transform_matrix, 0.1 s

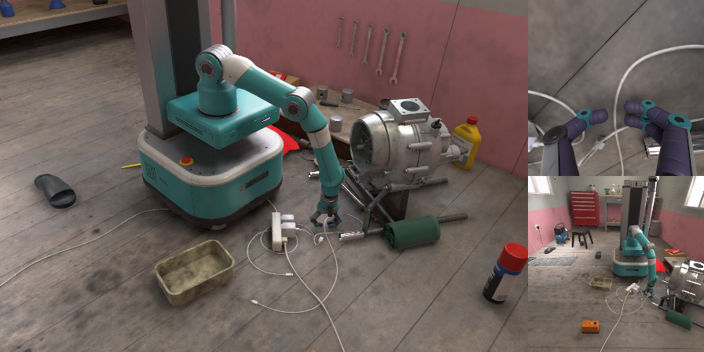R 455 141 8, 0 0 -100, 65 76 0, 17, tips 0 -16 107, 10 15 109, -10 15 109. Camera 1058 -796 1021, -57 58 -59, 71 70 1
matrix: -0.760 0.650 -0.005 0.455 0.650 0.760 -0.001 0.141 0.003 -0.004 -1.000 0.008; gripper: 0.017; thumb: 0.000 -0.016 0.107; index: 0.010 0.015 0.109; middle: -0.010 0.015 0.109

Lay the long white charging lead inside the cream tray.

matrix: -0.760 0.650 -0.004 0.455 0.650 0.760 -0.001 0.141 0.003 -0.003 -1.000 0.003; gripper: 0.015; thumb: 0.000 -0.015 0.107; index: 0.010 0.013 0.109; middle: -0.010 0.013 0.109
